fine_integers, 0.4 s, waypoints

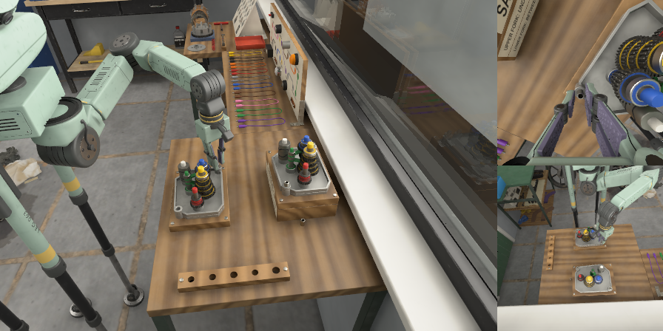R 599 34 82, 0 0 -100, -87 -50 0, 17. Base. Camera 602 -745 708, 9 76 -65, 99 -15 -3
59924,3402,8250,27191,-15687,18,1723,0,0,0

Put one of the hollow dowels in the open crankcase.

59941,3319,9103,27189,-15681,4,1727,-1,-3,-1
